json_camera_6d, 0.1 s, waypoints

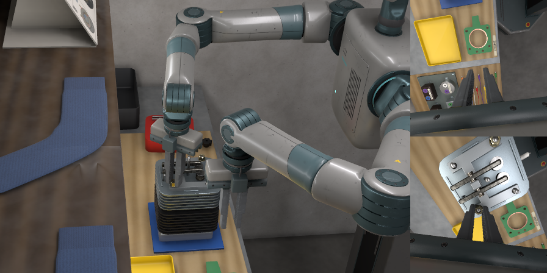R -83 115 1826, -7 81 58, 88 32 -35, 16. L 57 193 1553, -7 81 58, 99 -3 16, 22. Base. Camera 1394, 6 -81 -58
{"right": {"position": [-0.083, 0.115, 1.826], "rotation": [0.470, -0.492, 0.733, 0.880, 0.324, -0.347], "gripper": 0.016}, "left": {"position": [0.057, 0.193, 1.553], "rotation": [-0.149, -0.581, 0.800, 0.987, -0.033, 0.160], "gripper": 0.022}, "base": [0.000, 0.000, 0.000]}

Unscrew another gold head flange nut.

{"right": {"position": [-0.083, 0.116, 1.827], "rotation": [0.278, -0.548, 0.789, 0.958, 0.216, -0.187], "gripper": 0.000}, "left": {"position": [0.057, 0.193, 1.553], "rotation": [-0.143, -0.583, 0.800, 0.988, -0.032, 0.153], "gripper": 0.022}, "base": [0.000, 0.001, 0.001]}
